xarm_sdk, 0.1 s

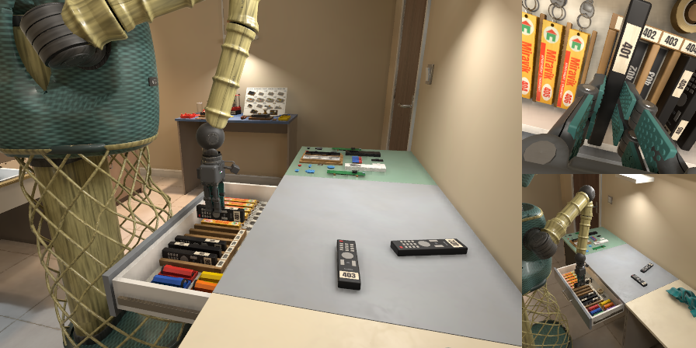R 405 -92 798, 0 0 -100, -16 -99 0, 20. Base. Camera 659 -1016 1214, -10 94 -31, 99 10 -1
arm.set_servo_cartesian([405.2, -92.3, 798.0, -179.9, -0.1, -8.9])
arm.set_gripper_position(148)
base.move(0.0, 0.0, 0.0)

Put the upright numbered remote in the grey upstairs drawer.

arm.set_servo_cartesian([390.8, -90.2, 773.8, -179.9, -0.1, -9.0])
arm.set_gripper_position(83)
base.move(-0.1, 0.0, 0.0)
